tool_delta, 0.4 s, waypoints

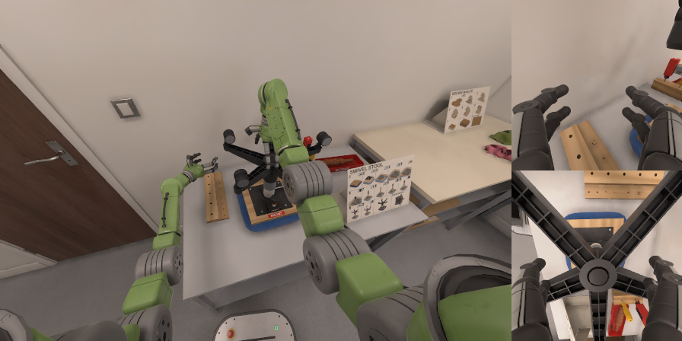R 44 470 561, -4 100 2, -28 -3 96, 126, tips 19 -81 143, 18 83 142, -18 81 143, -18 -81 142. L -251 593 659, 33 21 92, 94 0 -33, 83, tips 19 50 147, 18 -49 147, -18 -49 146, -18 49 147. Base. Camera 1552, 0 71 70, 100 0 0

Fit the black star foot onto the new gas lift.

R502482456471498499499t500500500i500499500m500500500r500500500 L500500500500500500501t500500500i500499500m500500500r500500500 B500500500
